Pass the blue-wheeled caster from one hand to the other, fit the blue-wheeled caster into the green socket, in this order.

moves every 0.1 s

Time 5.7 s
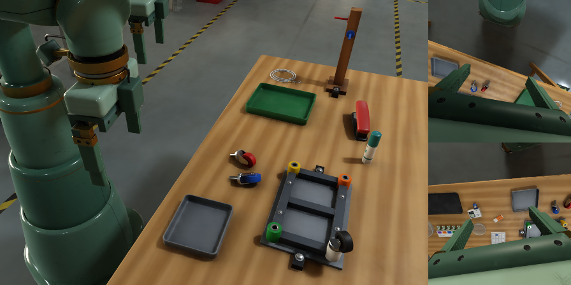C538 R467585350500600500522500598110e397511339 L463591451499600501522499598110e415544503

hold
R500502500 L500502500
R500507500e500508500 L500507500e500507500
R500513501e499516500 L500513500e500515500
R499520501e499521500 L499520500e499520500
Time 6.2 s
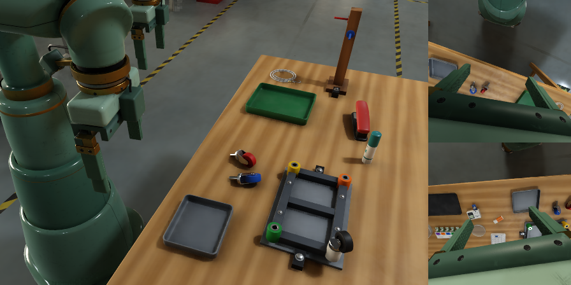C538 R467589350500600500522500598110e397514339 L463595451499600501522499598110e416547504

R500525500e500523502 L500525500e500521501
R500525500e500523501 L500525500e501521502
R500522500e500522500 L500522501e501521501
R499520500e499521500 L499520501e500521501
R499520500e500521500 L499520501e500521500
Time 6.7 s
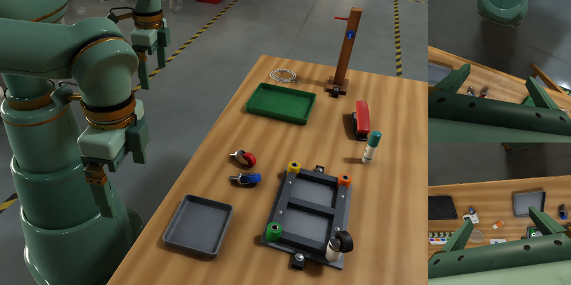C538 R467603350500600500522500598110e397526340 L463608451499600501522499598110e416558504

R500519500e500520499 L500520500e500521499
R500520500e500521500 L500521500e500521499
R500519500e500521499 L500519500e500521500
R500520500e500521499 L500519500e500521500
R499520500e500521499 L500520500e500521500
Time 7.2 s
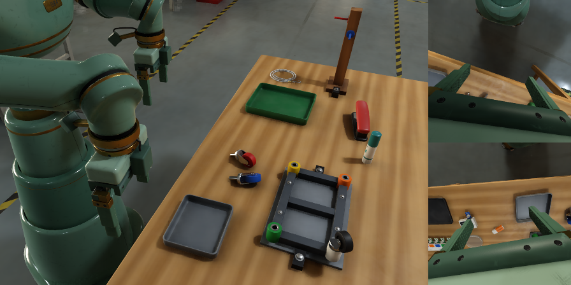C538 R467614350500600500522500598110e397538339 L463619451499600501522499598110e416570504

R499518500e500520499 L500518500e500521500
R500513500e499518497 L500513500e498521498
L500506501
hold
hold
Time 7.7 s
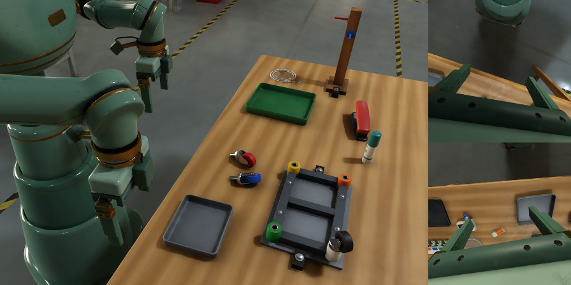C538 R467618350500600500522500598110e397545338 L463624451499600501522499598110e415577503

hold
hold
hold
L499499500
Re499504498 Le498507497
Re499506496 L500500500e498511496
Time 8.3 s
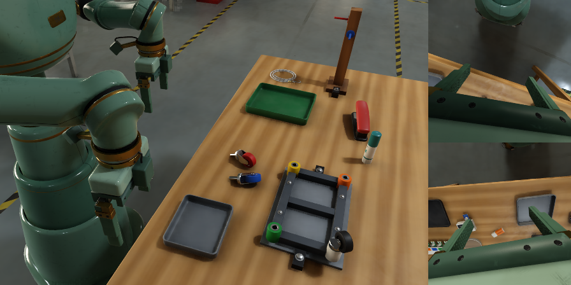C538 R467618350500600500522500598110e397545338 L463624451499600501522499597110e415578503

L500501500e498510496
Le499504497
hold
hold
hold
hold
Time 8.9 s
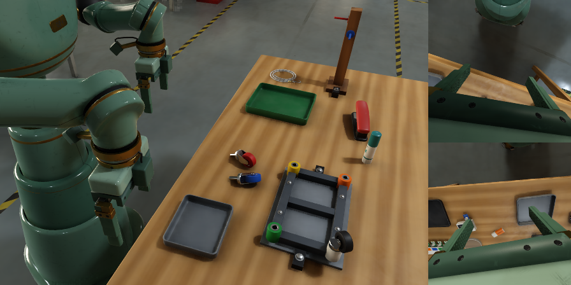C538 R467618350500600500522500598110e397547337 L463624451499600501522499598110e415581502

L507500495499501498460
L515500489499502497460
L525501480498503495460
L534502472497505492474
L541502468496506490500
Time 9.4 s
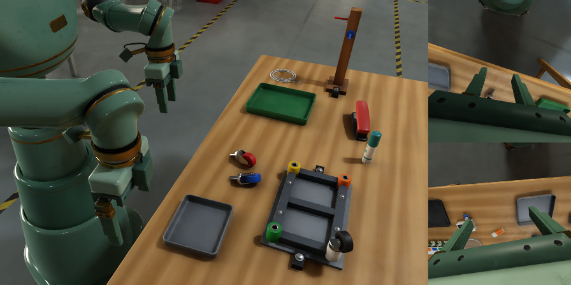C538 R467618350500600500522500598110e397547337 L474625443507600498527500596044e424577499

L543501466496506490500
L544500465496506489500
L544501465495506489500
L542501467495506490500
L538500470496506491500
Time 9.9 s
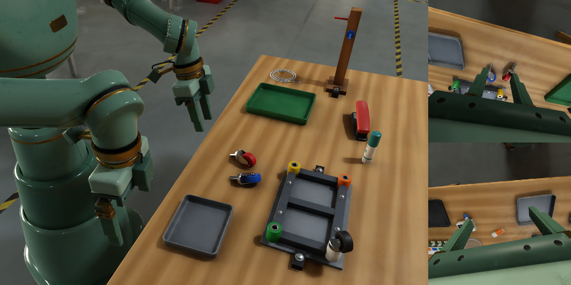C538 R467618350500600500522500598110e397547337 L497626424524597490537500593044e441563487

L529499477497504492500
L519499484497503494500
L509499492
hold
hold
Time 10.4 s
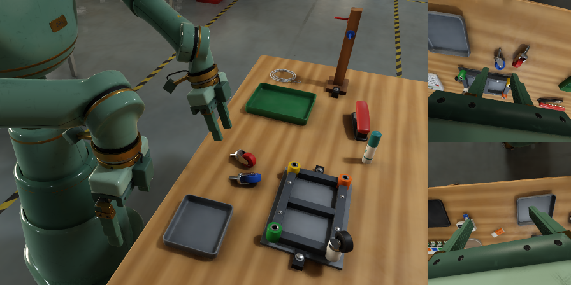C538 R467618350500600500522500598110e397547337 L507626417531594486542500591044e446554479

hold
hold
hold
Re500502499 Le502504503
L500499500e502508504
R500499501e499505497 Le501511504
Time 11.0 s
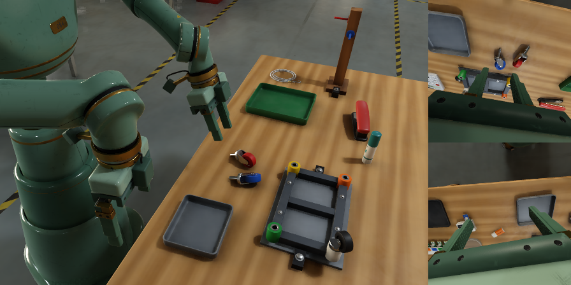C538 R467618350500600500522500598110e397548337 L507626417531594486542500591044e446556480

Re499505497 Le501512504
Re500506496 Le501514505
Re500507495 Le501517505
R499499500e499508495 Le501519505
Re500509495 Le502519504
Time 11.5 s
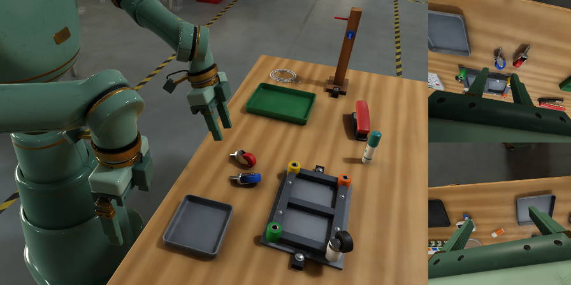C538 R467618350500600500522500598110e396551334 L507626417531594486542500591044e447564482

Re500509494 L499499500e502520504
R500499500e500510494 Le502522503
Re501511494 Le502522502
Re501511494 Le502522501
Re501511494 Le502522500
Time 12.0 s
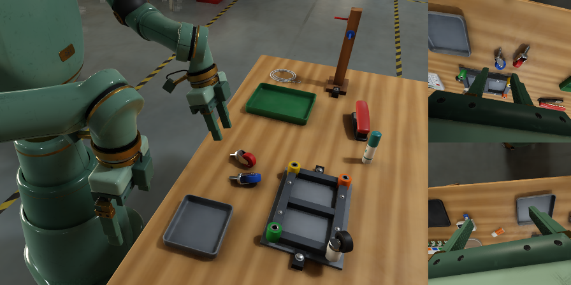C538 R467618350501600500522500598110e396557331 L507626417531594485542500591044e448576484

Re501512494 Le503522499
Re502512494 Le503522498
Re502512494 Le502522497
Re502511494 Le502521497
Re502511495 Le502520496
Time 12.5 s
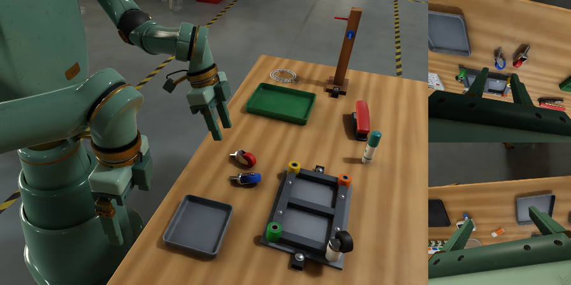C538 R467618350501600500522500598110e397563328 L507626417531594485542500591044e449589483

Re503511495 Le502520495
Re503511495 Le502520494
Re503511495 L499500501e502520494
R500500500e503511495 Le502519493
Re503511495 Le502518492
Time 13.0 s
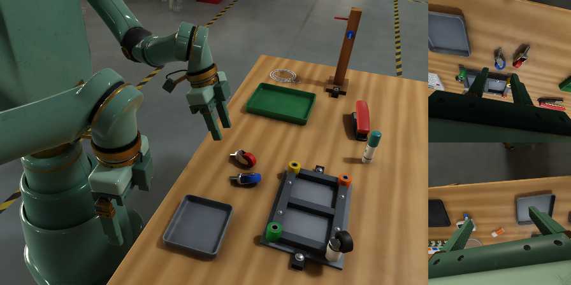C538 R467618350501600500521500598110e398569325 L507626417531594485542500591044e450600480

Re503511496 Le502518491
Re503510496 L500500500e502517491
Re503508497 Le501514491
R500500501e503507497 Le500511493
Re502506498 Le500508494
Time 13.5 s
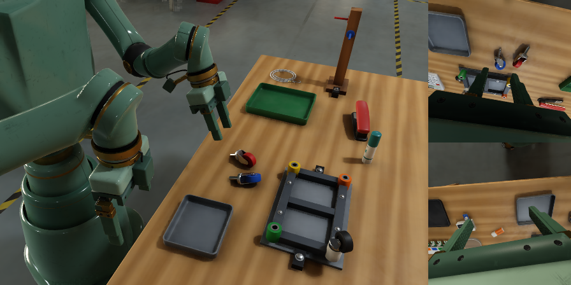C538 R467618350501600500521500598110e400574323 L507626417531594485542500591044e451608476

Re501505498 Le500507495
R500501500 L500501501
Re501502499 Le500504498
hold
hold
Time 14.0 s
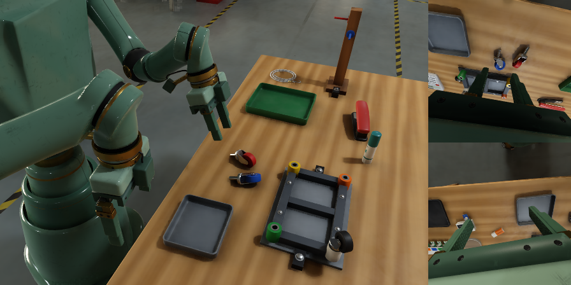C538 R467618350500600500521500598110e401576322 L507626417531594486542500591044e451611474

hold
hold
L500501500
L501505499
L502511498e508501509
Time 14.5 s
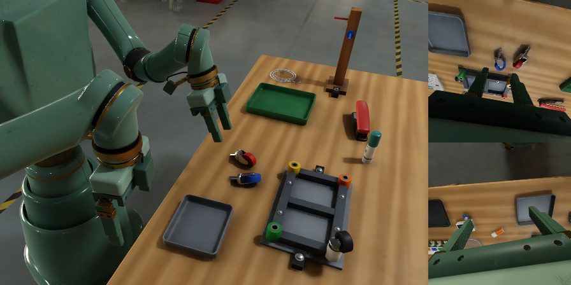C538 R467618350500600500521500598110e401576322 L507628417531594486542500591044e451611474

L503519497e515500517
L505526497e517498519
L506529496e512499514
L505528496e506500508
L504522497
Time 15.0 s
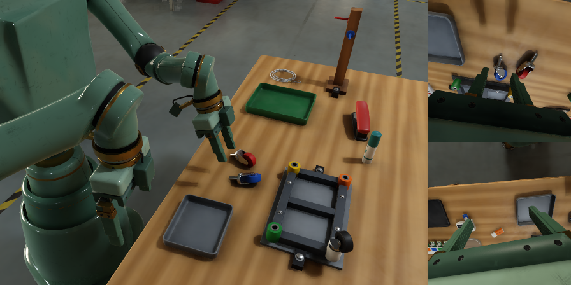C538 R467618350500600500521500598110e401576322 L510642415531594486541500591044e457610482

L503514498
L501507499
hold
hold
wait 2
L501505500
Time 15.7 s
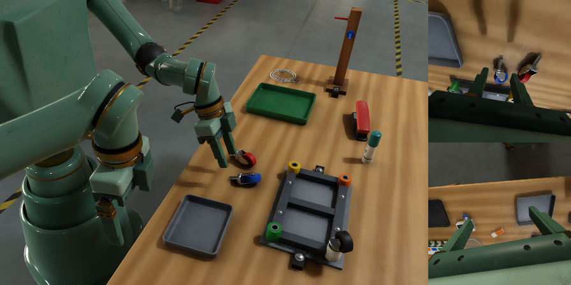C538 R467618350500600500521500598110e401576322 L511645414531594486542500591044e457610482

L503512499
L505519498
L506524497
L505524497500499500500
L505519498
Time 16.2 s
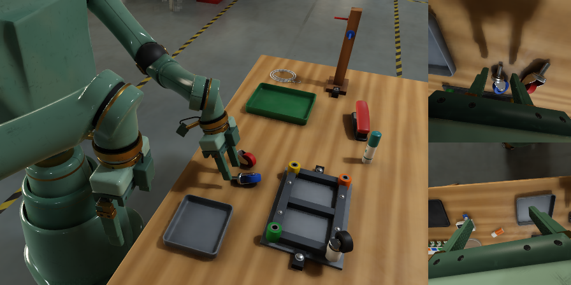C538 R467618350500600500521500598110e401576322 L513655413531594486541500591044e458609481

L503513499
L502507499
hold
hold
L499500500500500500460
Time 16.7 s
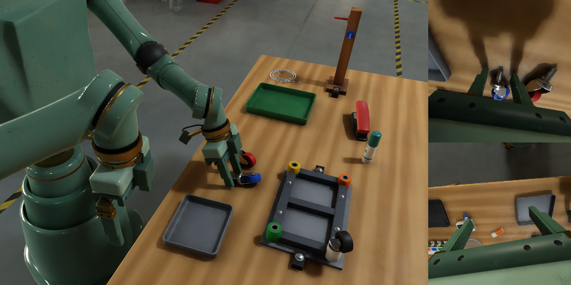C538 R467618350500600500521500598110e401576322 L514659412531594486541500591044e458609481

L499500501500500500460
L499500500500500500477
hold
hold
L500499501
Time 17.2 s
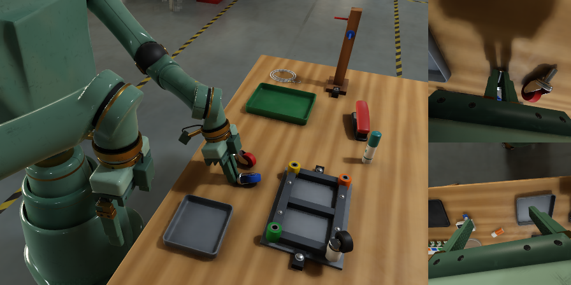C538 R467618350500600500521500598110e401576322 L514659413531594486541500591009e458609481

hold
hold
hold
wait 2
L499499500
hold
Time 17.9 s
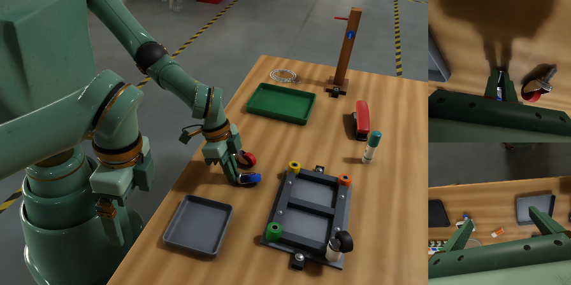C538 R467618350500600500521500598110e401576322 L514659413531594486541500591009e458609481

hold
hold
L500494500
L500488501
L499480500
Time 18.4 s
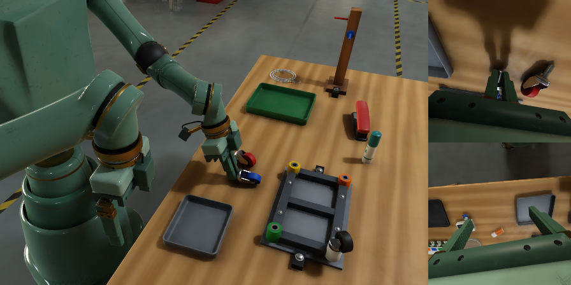C538 R467618350500600500521500598110e401576322 L514656413531594486541500591009e458609481

L499476501
L500479500
L500485500
L500492500
hold
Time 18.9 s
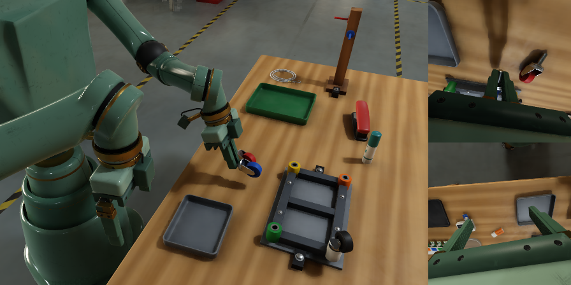C538 R467618350500600500521500598110e401576322 L514648413531594486541500591009e458608480

hold
R503498505500501501460 L496497497498501498500
R507497510501503502460 L491494493497502495500
R513495517502505504462 L486491489495503492500e494512509
R518494523502507505500 L481488485493504489500e493514511
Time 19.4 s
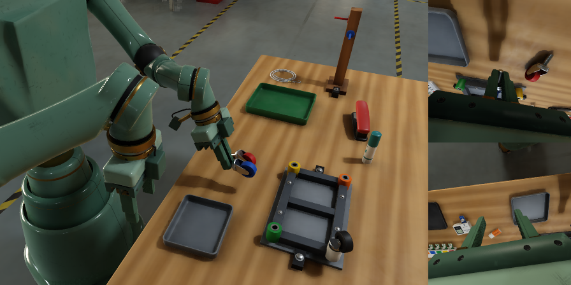C538 R471617355496600502527499596057e407576324 L510645409539590480544501590009e457611482

R522494527502508506500 L478486483491504488500
R523493528503508507500 L476485481490504487500
R523493528503508507500 L476485481491505487500
R523493528503508506500 L476485481491505487500
R523492529503509506500 L476484481490505486500
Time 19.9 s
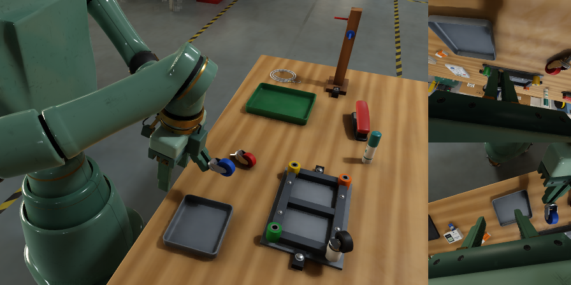C538 R484614370483598509542499591057e426572334 L497637398557573462552504585009e451618486

R522492529503509506500 L476484481490505486500
R522493528503508506500e528495525 L477485482491505487500
R520494525503507505500 L478486484492504489500
R515495519502505503500 L483489488494503491500e499501501
R509496512501503502500 L488492492496502494500
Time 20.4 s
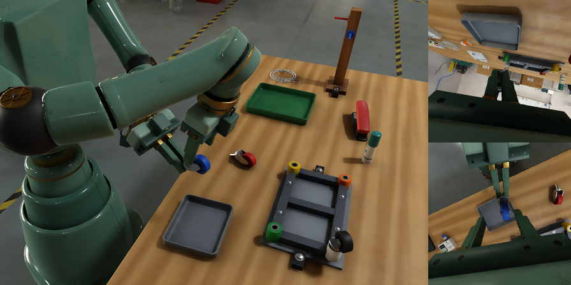C538 R494610383475596516553500585057e440568346 L487630390567553448559504581009e448621487

R504498506500502501500 L494496496498501497500
R501499502
hold
hold
hold
R498503501500501500500
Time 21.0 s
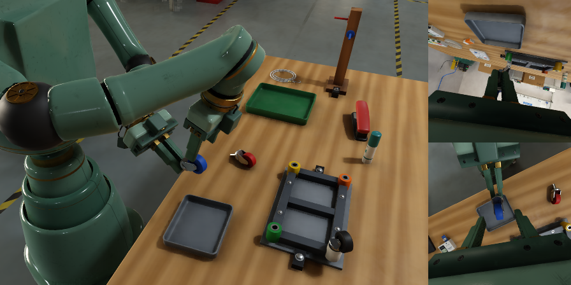C538 R495610384475595516554500584057e442567348 L486629389567552447559504580009e448621487

R496508501500502501500
R495513502499503501500
R494515502499503501500
R494516502
R494515503
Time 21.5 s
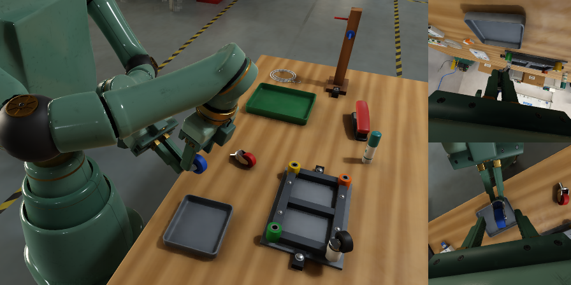C538 R492618385474595516557502582057e440571347 L486629389567552447559504580009e448621487

R495513503
R496511503
R497509502
R498506501
R499503500
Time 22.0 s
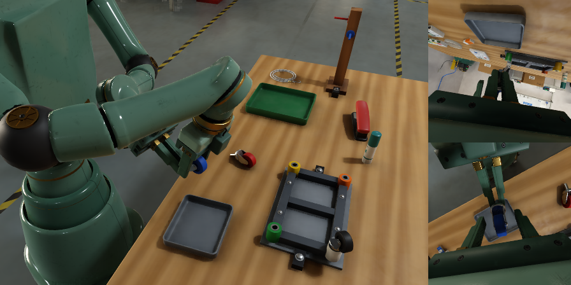C538 R491623386474595516557502582057e439575346 L486629389567552447559504580009e448621487

hold
hold
R499499501500500500460
R499499501500500500460
R499499500500500500460
R500500500500500500475
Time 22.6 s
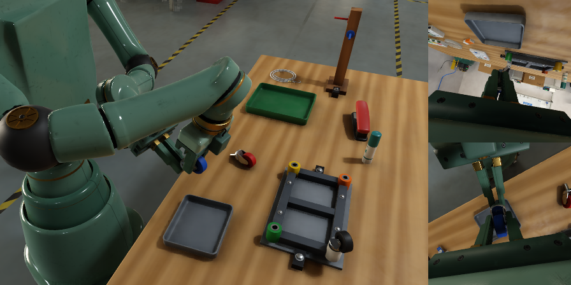C538 R490623386474595516558502582025e439575346 L486629389567552447559504580009e448621487

hold
hold
R499499500
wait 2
L500499500500500500526
hold
L498499501
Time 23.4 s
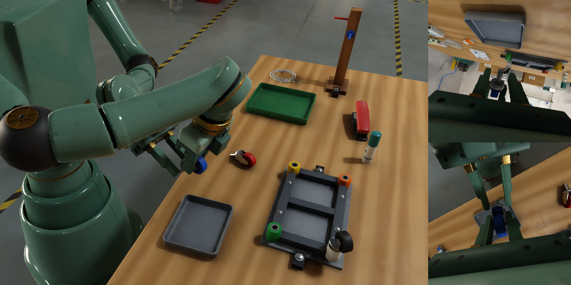C538 R490623386474595516558502582025e439575346 L486629389567552447559504580035e448621487

L496498502
R501497500 L493495505
R502495499 L490492508
R507492497499499499500 L487490511
R513489493498499497500 L486489512
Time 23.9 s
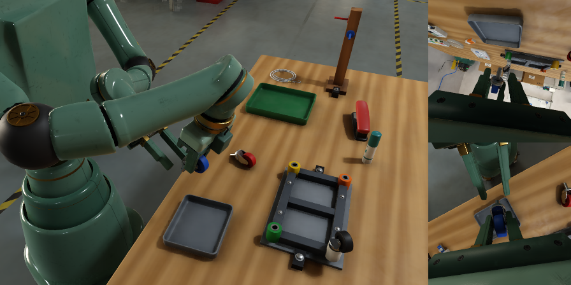C538 R492622385474595516557502582025e440574347 L482626392567552447560504580035e446623489

R523490489496498493500e506498508 L489491509
R532494484494496489500e508503512 L492494506
R540498482493495486500
R543501480492495484500
R544501479491495484500
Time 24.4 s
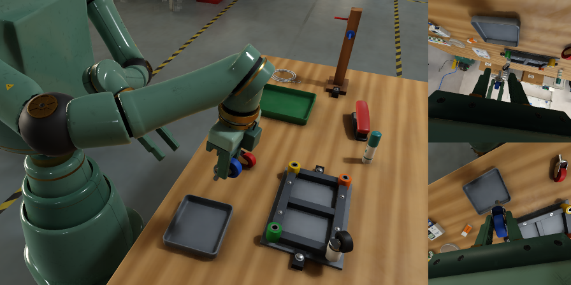C538 R510619377493600505551499586025e445574354 L478624395567552447559504580035e443624490

R545501479491495484500
R544501481491495483500
R541503482491495484500
R532510485493496487500
R522519490495497491500
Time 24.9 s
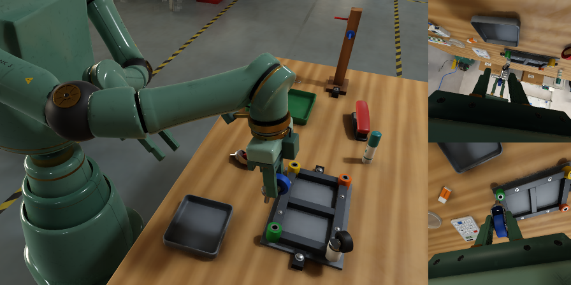C538 R532622367519598491544500590025e450575363 L478624395567552447559504580035e443624490

R512526495497498495500
R504529498
R500524500
R499516500500500499500
R500507500
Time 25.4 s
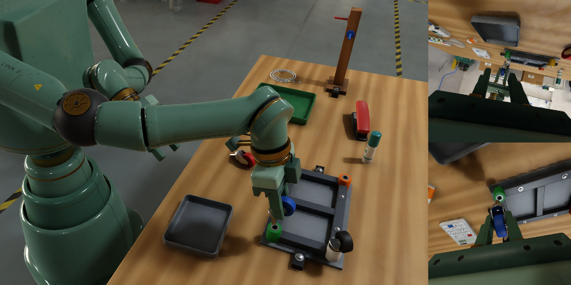C538 R535635366523597489542500591025e450580366 L478624395567552447559504580035e443624490

R499502500
hold
hold
hold
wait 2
R500498501
